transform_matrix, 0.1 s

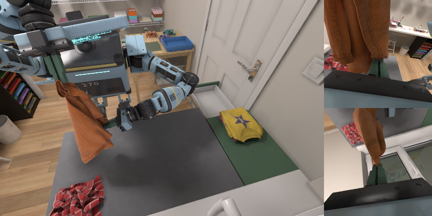R 514 10 1307, 56 11 -82, -6 99 9, 4. L 451 42 1003, 2 -95 -31, -100 0 -5, 3. Base. Camera 906 203 1553, -67 15 -73, 22 97 0
right matrix: -0.823 -0.057 0.565 0.514 0.006 0.994 0.110 0.010 -0.567 0.094 -0.818 1.307; gripper: 0.004
left matrix: -0.044 -0.999 0.017 0.451 -0.315 -0.003 -0.949 0.042 0.948 -0.048 -0.314 1.003; gripper: 0.003
base: 0.000 0.000 0.000

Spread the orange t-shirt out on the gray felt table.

right matrix: -0.823 -0.059 0.565 0.514 0.004 0.994 0.109 0.010 -0.568 0.092 -0.818 1.307; gripper: 0.000
left matrix: -0.045 -0.999 0.018 0.451 -0.314 -0.003 -0.950 0.042 0.948 -0.048 -0.313 1.003; gripper: 0.004
